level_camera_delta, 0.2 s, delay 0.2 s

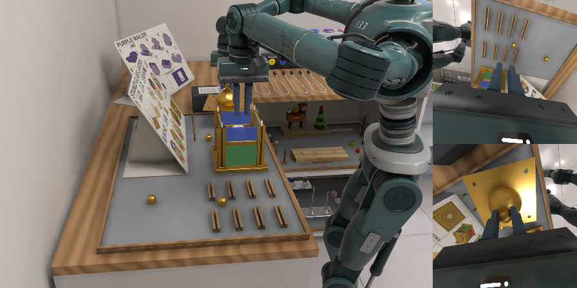R 35 499 1414, 0 100 0, 99 0 -12, 23. L 58 379 904, 0 100 0, -100 0 -9, 13. Base. Camera 665, 0 46 89, 100 1 0

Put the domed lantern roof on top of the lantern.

R500492500500500500478 L500500500500500500500 B500500500
